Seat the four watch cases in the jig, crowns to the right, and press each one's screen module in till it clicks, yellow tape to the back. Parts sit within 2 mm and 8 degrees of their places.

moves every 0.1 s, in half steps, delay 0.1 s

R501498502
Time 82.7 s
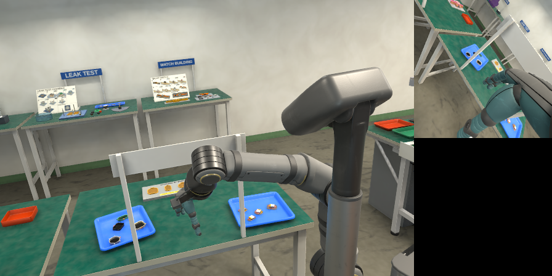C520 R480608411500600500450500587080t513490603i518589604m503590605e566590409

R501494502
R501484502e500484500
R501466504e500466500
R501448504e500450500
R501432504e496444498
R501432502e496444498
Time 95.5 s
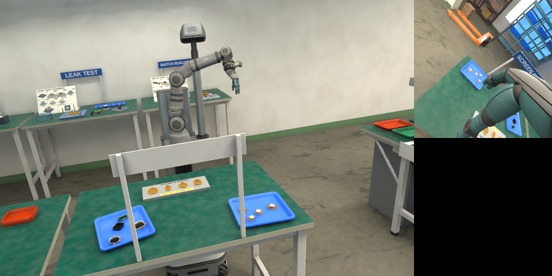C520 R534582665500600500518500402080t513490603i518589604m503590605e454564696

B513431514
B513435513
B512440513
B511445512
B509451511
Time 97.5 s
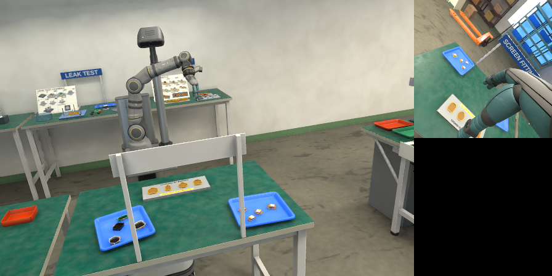C520 R479582648500600500525500403080t513490603i518589604m503590605e397564672

B501490497
B502489497
B502489498
B501489498
B501489498
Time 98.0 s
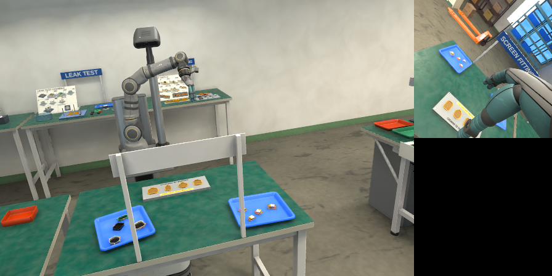C520 R474582645500600500524500403080t513490603i518589604m503590605e392564670

B501488497
B502489497
B501489498
B501490498
B501491498
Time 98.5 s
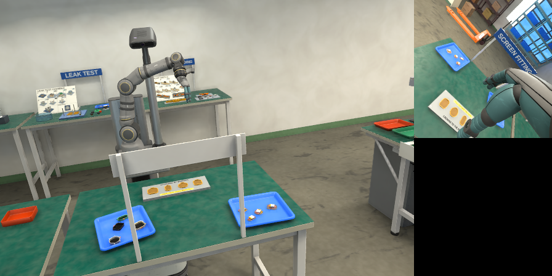C520 R468582642500600500524500403080t513490603i518589604m503590605e387564668

B501492498
B501493499
B501494499
B501495499
hold
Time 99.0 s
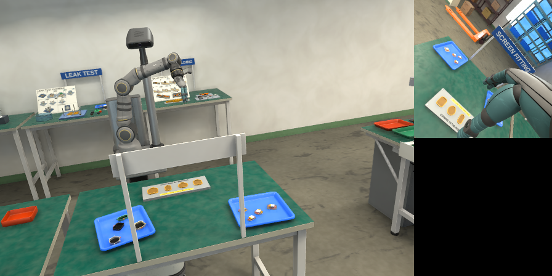C520 R465582641500600500523500403080t513490603i518589604m503590605e383564667

B500498499
hold
hold
hold
hold
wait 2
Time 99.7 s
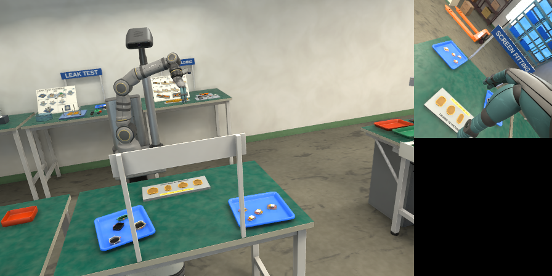C520 R464582640500600500523500403080t513490603i518589604m503590605e382564666

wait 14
Ri499500500m500493500
Ri497500500m500474495
Ri496500500m501455478
Ri496500500m502456461
Rm501473463
Rm500490478
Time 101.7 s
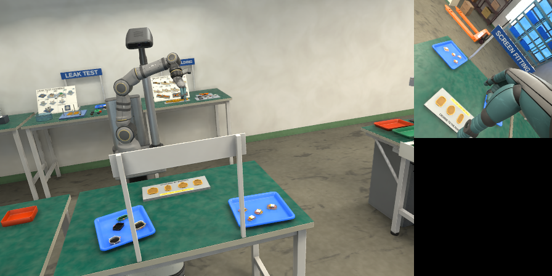C520 R464582640500600500523500403062t513490603i514588604m504541578e382564666

Rm501498494
Rm500499497
R496500495t500503501i500497501
R492504486t500508501i500491501m500500498
R483512470502504499500t500511501i500488501
R466528435500508497500t500512501i500490500
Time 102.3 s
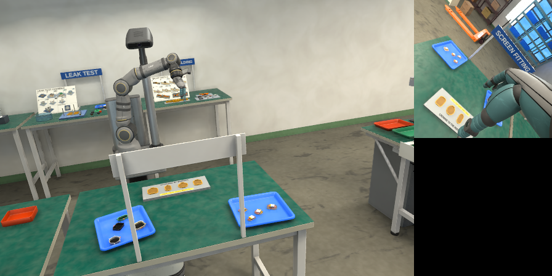C520 R464582639500600500523500403052t513494604i513581606m505536563e382563666

R448546401501510494500t500504501i500499500
R433562372501514494500t501519500i501485500m500500498
R424572358501514494500t500502499i500500499m500501500
R422576352501516494500t500499499i500503499m500500501
R422578352501516494500t499494499i499506498m500500501
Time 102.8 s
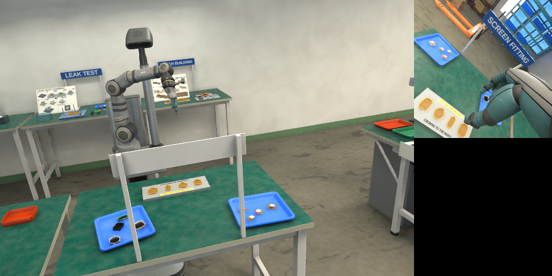C520 R453593619503600500515500401031t513509605i513569606m505537562e372563666

R421580351499516493500
R421580351499516493500
R421580351498516494500
R421578351498516494500
R421580351498516494500
